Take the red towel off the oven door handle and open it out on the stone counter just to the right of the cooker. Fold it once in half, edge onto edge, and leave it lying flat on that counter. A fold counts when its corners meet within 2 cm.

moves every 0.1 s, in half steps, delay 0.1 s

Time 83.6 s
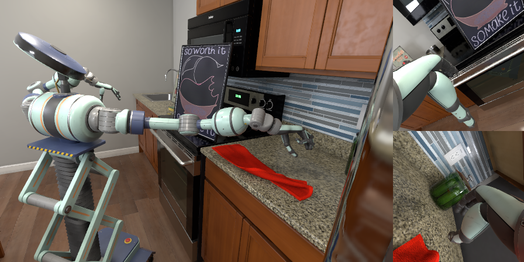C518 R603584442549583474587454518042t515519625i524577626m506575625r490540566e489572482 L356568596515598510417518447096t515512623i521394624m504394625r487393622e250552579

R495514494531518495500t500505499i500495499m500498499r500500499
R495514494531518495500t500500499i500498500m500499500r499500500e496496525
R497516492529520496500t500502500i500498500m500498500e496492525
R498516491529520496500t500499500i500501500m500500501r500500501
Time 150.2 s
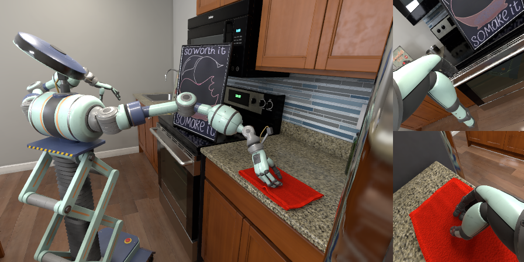C518 R582612434573568493460533415022t515528625i524565625m506565625r490540566e486550492 L356568596515598509417518447096t515512623i521394624m504394625r487393622e249552578

R498476497t500495500i500505500m499508501
R495454496t500492500i500508500m499512500
R480436497t500490500i500510500m500512499
R462428496t500489500i500511500m501509499
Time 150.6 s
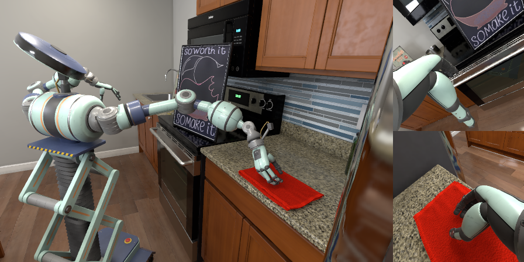C518 R580603434573568493460534415039t515521625i524573625m506576625r490540566e484544494 L356568596515598509417517447096t515512623i521394624m504394625r487393622e250552579

R445426496t500489500i500511500m501508500
R435430496497498500500t500491500i500509500m500506500
R424438494492494499500
R412448493488490497500
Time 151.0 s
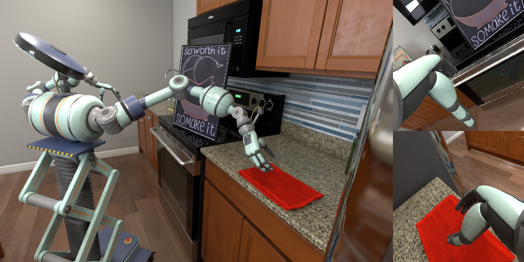C518 R566588434573568493463532413061t515509625i524585625m506585625r490540566e474527501 L356568596515598509417517447096t515512623i521394624m504394625r487393622e250552579

R406456490486488495500
R403458490486488495500
R403460490485490496500
R403460490485490496500
